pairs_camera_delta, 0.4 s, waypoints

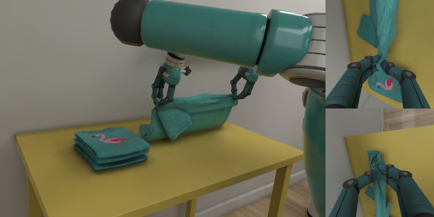R 306 -53 1139, -29 78 55, 49 62 -62, 0, tips 0 -10 145, 12 3 145, -12 4 146. L -10 -25 930, -29 78 55, 48 62 -62, 0, tips 0 9 145, 12 -5 147, -12 -5 146. Base. Camera 1138, 7 -96 -25

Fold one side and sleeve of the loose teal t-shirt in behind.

R: position x=-10 y=-14 z=+13 rotation rx=+3.0 ry=-0.4 rz=+2.4 thumb thumb_x=+0 thumb_y=+26 thumb_z=-15 index index_x=+0 index_y=-19 index_z=-10 middle middle_x=+0 middle_y=-21 middle_z=-12 | L: position x=-10 y=-13 z=+13 rotation rx=+3.5 ry=-0.4 rz=+2.4 thumb thumb_x=+0 thumb_y=-27 thumb_z=-16 index index_x=+0 index_y=+23 index_z=-12 middle middle_x=+0 middle_y=+21 middle_z=-11 | base forward=+0 left=+0 turn_left=+0.0
